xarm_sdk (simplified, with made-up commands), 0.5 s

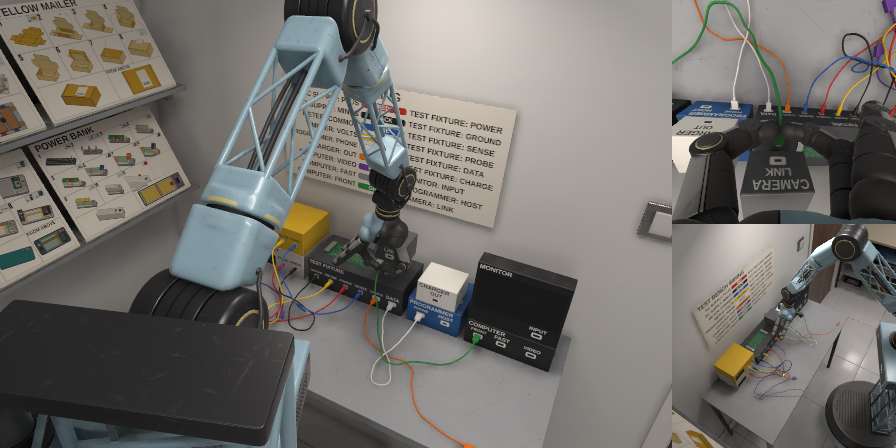R 692 -196 184, 9 6 -99, 30 95 9, 0, tips 0 -16 159, 30 107 171, 0 6 160, -30 110 169. Base. Camera -403 -237 975, 85 12 -52, 15 -99 2
arm.set_servo_cartesian([692.1, -196.1, 184.2, 175.1, 4.0, 161.9])
arm.set_gripper_position(0)
arm.move_thumb(0.0, -16.1, 158.9)
arm.move_index(30.3, 107.4, 170.7)
arm.move_middle(0.0, 5.5, 160.1)
arm.move_ring(-30.3, 109.8, 169.1)
base.move(0.0, 0.0, 0.0)

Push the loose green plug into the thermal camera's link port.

arm.set_servo_cartesian([688.1, -195.5, 179.6, 175.2, 0.2, 161.0])
arm.set_gripper_position(2)
arm.move_thumb(0.0, -12.5, 157.0)
arm.move_index(30.3, 109.0, 169.9)
arm.move_middle(0.0, -2.0, 155.3)
arm.move_ring(-30.3, 112.0, 168.0)
base.move(0.1, 0.0, 0.0)
